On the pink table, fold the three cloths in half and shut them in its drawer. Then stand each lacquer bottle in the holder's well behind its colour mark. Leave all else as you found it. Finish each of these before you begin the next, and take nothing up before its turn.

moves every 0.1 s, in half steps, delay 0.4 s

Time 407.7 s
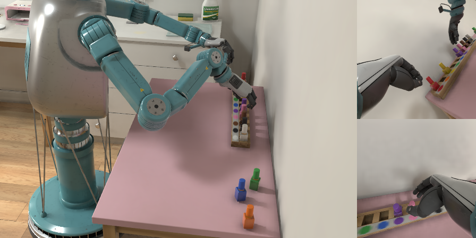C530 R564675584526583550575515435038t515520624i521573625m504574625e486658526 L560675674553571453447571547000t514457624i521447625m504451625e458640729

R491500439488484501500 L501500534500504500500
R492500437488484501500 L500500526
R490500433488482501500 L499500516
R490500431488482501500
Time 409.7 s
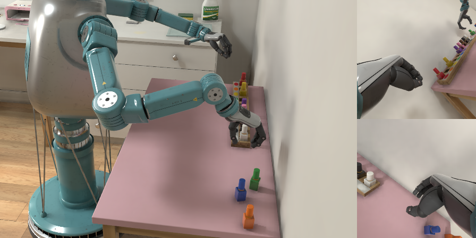C530 R553673509502599515600499492039t515520624i521573625m504574625e458643502 L559675690550571450450571550000t514457624i521447625m504451625e458638729

R492508437490488499500
R490516437492492499500
R491524447494494501500
R493530461496496502500e504490498
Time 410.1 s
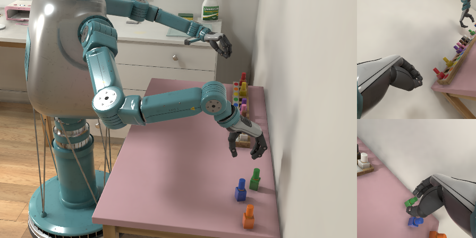C530 R551673495500600507600499505039t515520624i521573625m504574625e459641502 L559675690550571450450571550000t514457624i521447625m504451625e458638729

R498534480498496500500
R501538494498498500500
R502540500
R500538500
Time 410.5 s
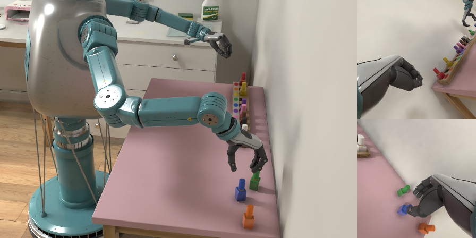C530 R549676482500600501599500513039t515520624i521573625m504574625e460640502 L559675690550571450450571550000t514457624i521447625m504451625e458638729

R500524500
hold
hold
hold
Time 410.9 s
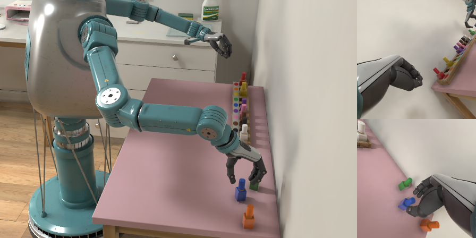C530 R549684479500600500599500514039t515520624i521573625m504574625e461640502 L559675690550571450450571550000t514457624i521447625m504451625e458638729

R498500502t500506500i500495500m500495500
hold
Ri500495500m500495500
Rt500504500i500495500m500495500
Rt500504500i500495500m500495500
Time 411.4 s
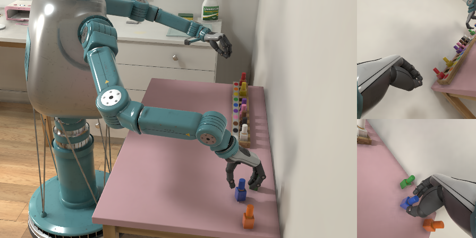C530 R549687479500600500599500514039t515520624i521573625m504574625e461641502 L559675690550571450450571550000t514457624i521447625m504451625e458638729

Rt500504500i500495500m500495500
Rt500504500i500495500m500495500
Rt500504500i500495500m500495500
Rt500504500i500495500m500495500
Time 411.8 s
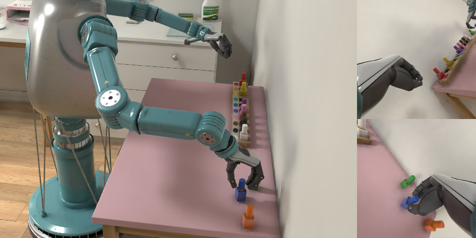C530 R549687480500600500599500514027t515526624i521567625m504568625e460642502 L559675690550571450450571550000t514457624i521447625m504451625e458638729

Rt500502500i500499500m500495500
Rt500499500m500495500
Rm500495500
Rt500504499i500496499m500499499
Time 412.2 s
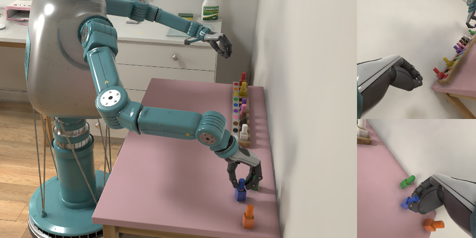C530 R549687480500600500599500514016t515531625i521561626m504561625e460642502 L559675690550571450450571550000t514457624i521447625m504451625e458638729

Rt501512497i500493498m500499499
Rt501515496i500492497m501498498
Rt501513496
Ri499492497
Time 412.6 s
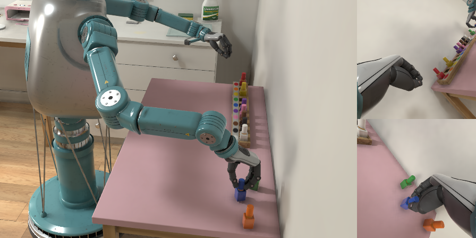C530 R549687480500600500599500514014t515530625i521561626m504556626e460642502 L559675690550571450450571550000t514457624i521447625m504451625e458638729

R500498500t501511497
R500484500m500496498
R498468502
R493464509500502500500
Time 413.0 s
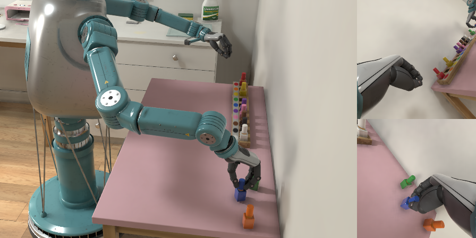C530 R549687479500600500599500514010t515533624i522559625m504557625e460642502 L559675690550571450450571550000t514457624i521447625m504451625e458638729

R488468517500504500500
R479472530500504500500
R472474544500504500500t501513496i500490497
R471482552500506500500t501514496m500496498
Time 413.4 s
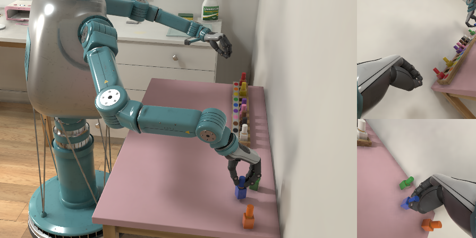C530 R549684480500600500599500514010t515533624i521560625m504556625e460641502 L559675690550571450450571550000t514457624i521447625m504451625e458638729

R479488554500506500500t501516495i499489496m500495498
R487492555t502516495
R493494558502502502500
R498496564502504500500i499489496
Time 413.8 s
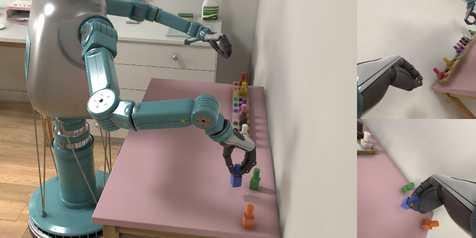C530 R545678486500600500599500511010t515533624i521559625m504556625e454644501 L559675690550571450450571550000t514457624i521447625m504451625e458638729

R502496568502504500500e496500500
R504496573502504500500e500494498
R505496577500504500500
R507498581500504500500
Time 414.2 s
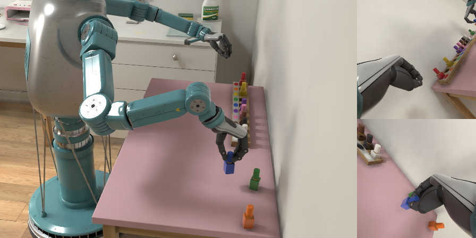C530 R541676496500600499600500508010t515533624i521559625m504556625e449647502 L559675690550571450450571550000t514457624i521447625m504451625e458638729

R511496583500504500500
R510496585502504500500
R510498585502504500500
R512500587500504500500
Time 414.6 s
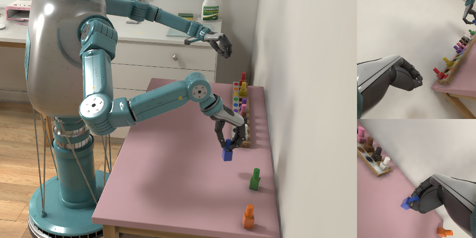C530 R542675513500600500600500504010t515533624i521559625m504556625e449647502 L559675690550571450450571550000t514457624i521447625m504451625e458637729

R512498587500504500500
R512498587502504500500e553430495
R512498585502504500500
R511500583502504500500
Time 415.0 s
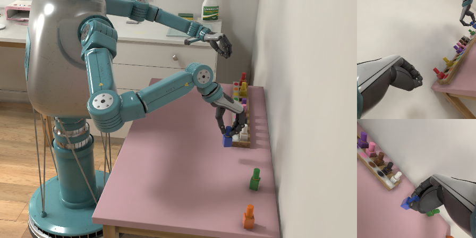C530 R544674531500600500600500501010t515533624i521559625m504556625e455643502 L559675690550571450450571550000t514457624i521447625m504451625e458638729

R511498579500504498500e577344533
R509500583502504500500e581366557
R510502589502504500500
R512500587502504500500
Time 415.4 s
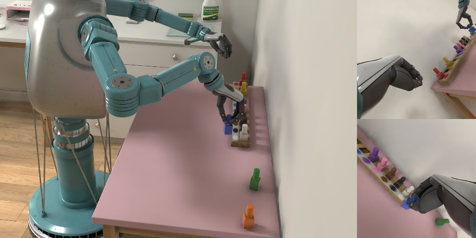C530 R547674550500600499600500498010t515533624i521559625m504556625e468628501 L559675690550571450450571550000t514457624i521447625m504451625e458638729

R513500583502504500500
R511500579502504500500
R511500577
R513500574500504500500
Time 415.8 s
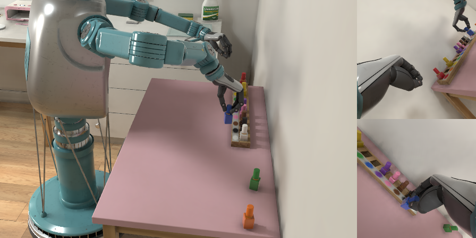C530 R548674565500600499600500496010t515533624i521559625m504556625e485600512 L559675690550571450450571550000t514457624i521447625m504451625e458638729

R512500571
R512500567502504498500
R514500564e529506555
R517502558498502498500e528516549
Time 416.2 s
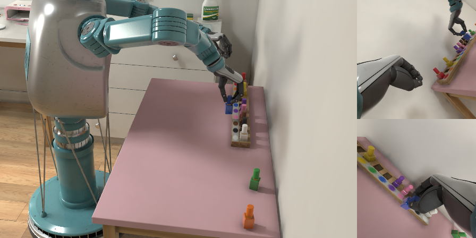C530 R551674585500600500600500493010t515533624i521559625m504556625e497591529 L559675690550571450450571550000t514457624i521447625m504451625e458638729

R521502552496502498500e526516550
R532504547494502495500e526524548
R541506540493500493500e524526546
R544510528491500491500e518526542
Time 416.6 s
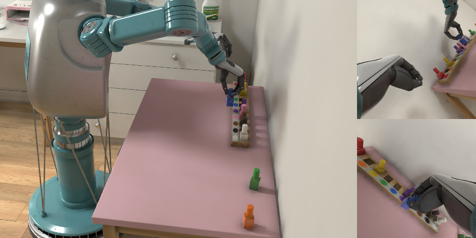C530 R554675599500600500599500490010t515533624i521559625m504556625e505590543 L559675690550571450450571550000t514457624i521447625m504451625e458637729

R543514518491500491500e517530536
R531518509493500493500e514536521
R518524504495500493500e511538509
R508516501496500496500e506526501
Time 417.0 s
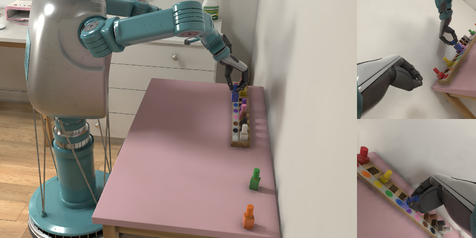C530 R559675608502600497599497488010t515533624i521559625m504556625e510595553 L559675690550571450450571550000t514457624i521447625m504451625e458638729

R502506500
hold
hold
R500502500500504500500
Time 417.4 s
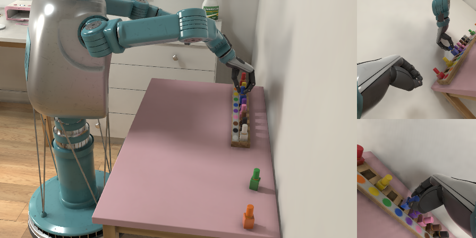C530 R568680611508599490599491489010t515533624i521559625m504556625e513602558 L559675690550571450450571550000t514457624i521447625m504451625e458638729

R500504498502510500500e502512500
R500504500502514500500
R500504498502512498500e504518502
R500504502500506498500
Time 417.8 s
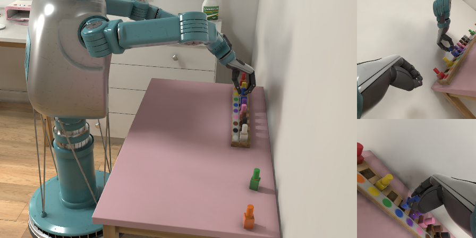C530 R568680611508599489599490489010t515533624i521559625m504556625e513603558 L559675690550571450450571550000t514457624i521447625m504451625e458638729

R500508500
R500504504e502510502
R498504504e500512496
R500504500504500504500
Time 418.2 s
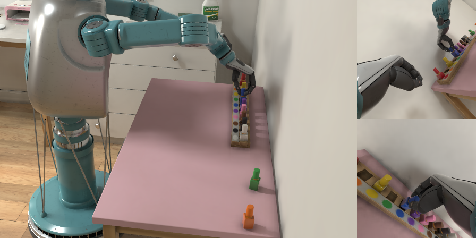C530 R568681611508599490598490481010t515533624i521559625m504556625e514605559 L559675689550571450450571550000t514457624i521447625m504451625e458638729

R502504498507500507500
R503506494509500507500
R505508494509500507500
R505510494511500509500
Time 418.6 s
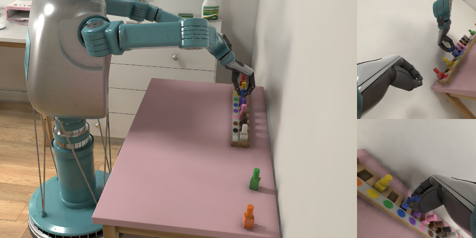C530 R568682612508599489597490480010t515533624i521559625m504556625e514608559 L559675690550571450450571550000t514457624i521447625m504451625e458638729

R505512494511500509500e497498488
hold
R502510498
hold
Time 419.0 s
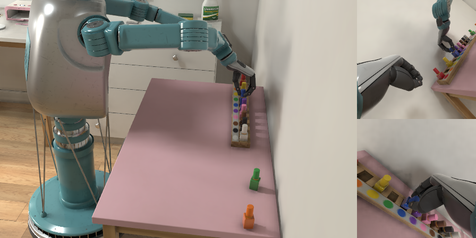C530 R568682611504600495598495479010t516533624i521559625m504556625e514608556 L559675690550571450450571550000t514457624i521447625m504451625e458638729

Ri499489496m501497499
hold
R500504502
R500500502500500500500
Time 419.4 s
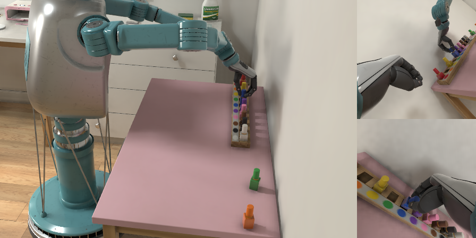C530 R569682610501600500598499479010t516533624i521559625m504556625e513607554 L559675690550571450450571550000t514457624i521447625m504451625e458638729

R498498502
R496500502
hold
R498500500
hold
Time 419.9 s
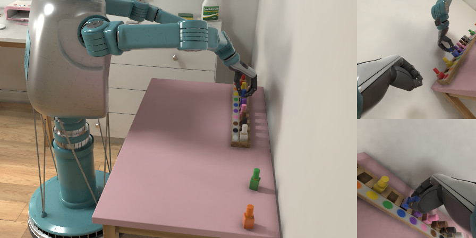C530 R569682610501600500598499479010t516533624i521559625m504556625e513607554 L559675690550571450450571550000t514457624i521447625m504451625e458638729

hold
R500502500
R500504498
R500506498
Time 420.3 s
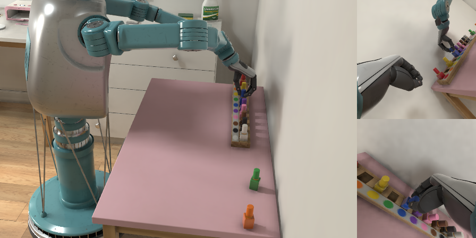C530 R568682611501600500598499479010t516533624i521559625m504556625e513607554 L559675690550571450450571550000t514457624i521447625m504451625e458638729

R502506498502500502500
hold
hold
hold
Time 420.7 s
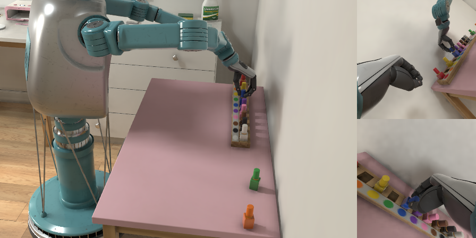C530 R568682610501600500598499479010t516533624i521559625m504556625e513607554 L559675690550571450450571550000t514457624i521447625m504451625e458638729

R500504500500500502500
R502508498502498504500
R502512498501498506500
R502510498502500504500
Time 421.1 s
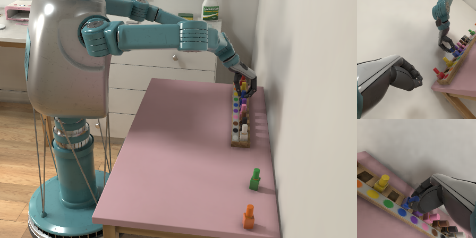C530 R568683610500600501598500479010t516533624i521559625m504556625e513608554 L559675690550571450450571550000t514457624i521447625m504451625e458638729

R502506500
hold
hold
hold
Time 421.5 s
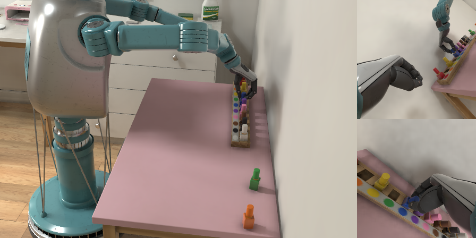C530 R569685610497600501598503480010t516533624i521559625m504556625e513608554 L559675690550571450450571550000t514457624i521447625m504451625e458638729

hold
R500502500
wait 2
Rt501508498i500494498m500498499
Rt500501500i500499500m500499500
Rt500499500i500501500m500501500
Rt500499500i500502500m500502500
Rt500498500i500502500m500503500
Rt500498500i500503500m500503500
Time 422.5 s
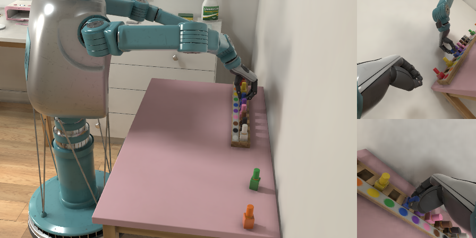C530 R569685610497600502598504480010t516533624i521559625m504556625e513609554 L559675690550571450450571550000t514457624i521447625m504451625e458638729

Rt500492499i500508500m500511500
Rt500489500i500511500m500514500
Rt500492500m500512500
Ri500505500
hold
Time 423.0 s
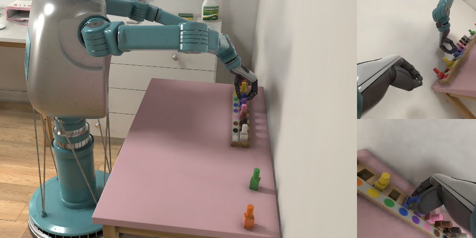C530 R569685610497600502598504480016t516530625i521562625m504559625e513609554 L559675690550571450450571550000t514457624i521447625m504451625e458638729

hold
hold
hold
hold
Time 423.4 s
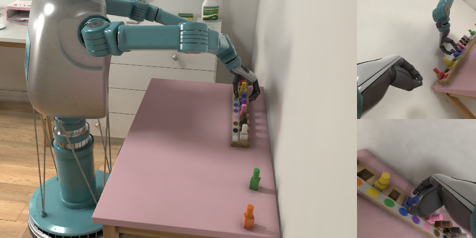C530 R569685610497600502598504480038t515520625i521573625m504573625e514609554 L559675690550571450450571550000t514457624i521447625m504451625e458638729

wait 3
R500492500
R500476500
R500464500
R500462498500502500500
R499464486500504500500
R499466470500508500500
R496470453500510500500
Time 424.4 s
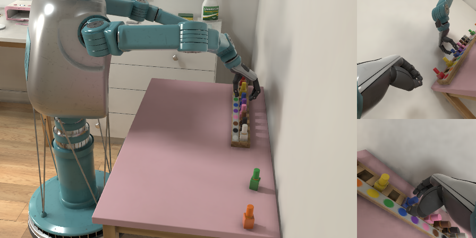C530 R569684610497600502598504480039t515520625i521573625m504574625e513608554 L559675690550571450450571550000t514457624i521447625m504451625e458638729

R495480443500510500500
R495488439500510500500e481480460
R498496438498510500500
R498498438498510500500
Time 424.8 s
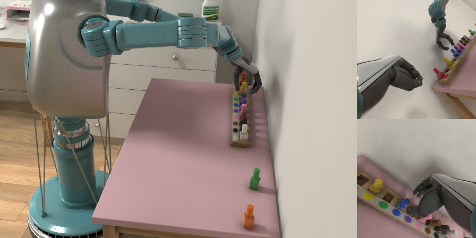C530 R569675607497600502597503477039t515520625i521573625m504574625e512604550 L559675690550571450450571550000t514457624i521447625m504451625e458638729

R496500433498510500500e479492460
R494500431500510500500e473488461
R494500429500510500500
R495502425498510500500
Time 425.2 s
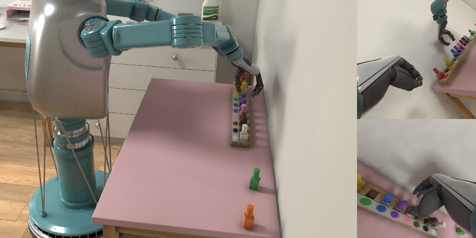C530 R568672594497600502595503469039t515520625i521573625m504574625e508600542 L559675690550571450450571550000t514457624i521447625m504451625e458638729

R495502423498510500500
R497500421500512500500
R495500421500512500500
R493500419498512500500
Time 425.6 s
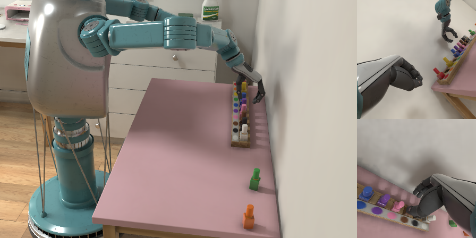C530 R567672580498600502593503462039t515520625i521573625m504574625e503599533 L559675690550571450450571550000t514457624i521447625m504451625e458637729

R493500419498510500500
R495500417498510500500
R495502417498512500500
R495502417498512500500
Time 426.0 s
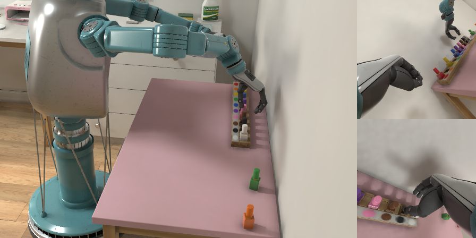C530 R566672563498600502589502455039t515520625i521573625m504574625e496601522 L559675690550571450450571550000t514457624i521447625m504451625e458638729

R495500419500510498500e461532464
R493502419500510500500e463532469
R495502421498512500500e466528475
R497500423498512500500
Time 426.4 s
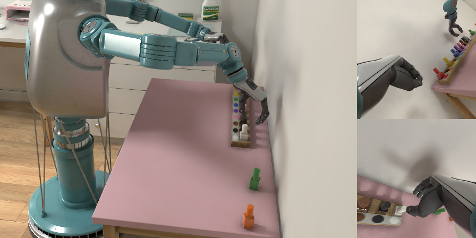C530 R565673546498600501585502448039t515520625i521573625m504574625e488605514 L559675690550571450450571550000t514457624i521447625m504451625e458638729

R495500425498510500500
R494500427498510498500
R494502429498510498500
R496502433500510500500
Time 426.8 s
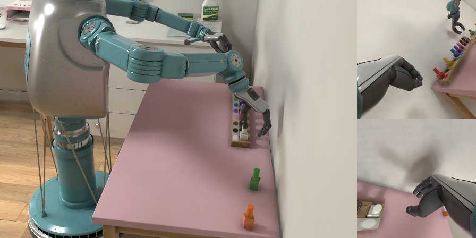C530 R563673528499600501581501441039t515520625i521573625m504574625e480611507 L559675690550571450450571550000t514457624i521447625m504451625e458638729

R498502438500510500500
R498506438498508500500
R496512435498506500500
R495520439500504500500
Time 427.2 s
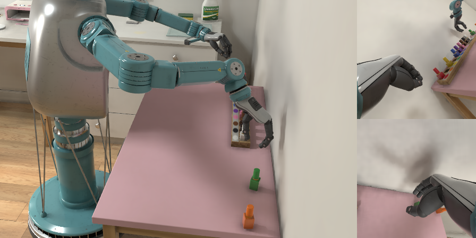C530 R562673515500600500577500436039t515520625i521573625m504574625e475616504 L559675690550571450450571550000t514457624i521447625m504451625e458638729

R496528451500504500500
R497532470
R499536486
R500538496
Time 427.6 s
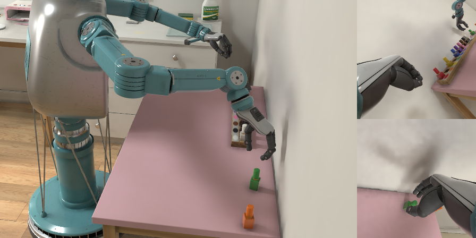C530 R562674499500600500572500431039t515520625i521573625m504574625e472619502 L559675690550571450450571550000t514457624i521447625m504451625e458638729

R500540500
R500532500
R500516500
hold
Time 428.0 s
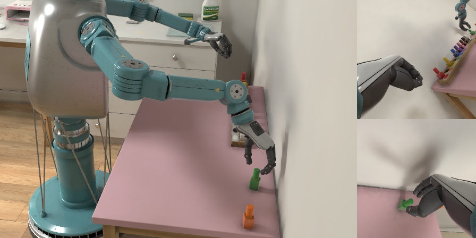C530 R561681492499600500571501430039t515520625i521573625m504574625e471620502 L559675690550571450450571550000t514457624i521447625m504451625e458638729

hold
hold
hold
hold
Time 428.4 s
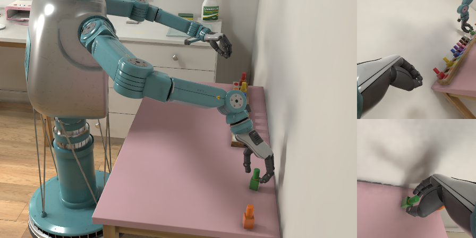C530 R561687492499600500571500430039t515520625i521573625m504574625e473619503 L559675690550571450450571550000t514457624i521447625m504451625e458638729

R502498500
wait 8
Rt500507500i500495500m500496500
R498500498m500495500
Rt500507500i500495500m500495500
Rt500505500i500494500m500495500
Rt500505500i500495500m500495500
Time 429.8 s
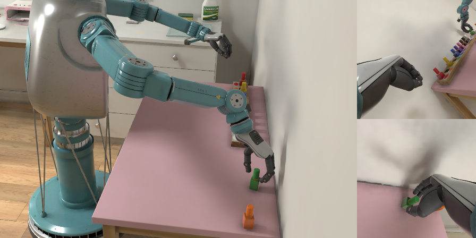C530 R561687492500600500571500430039t515520625i521573625m504574625e473619503 L559675690550571450450571550000t514457624i521447625m504451625e458638729

Rt500505500i500494500m500495500
Rt500505500i500494500m500495500
Rt500505500i500494500m500495500
Rt499500500i500499500m500495500
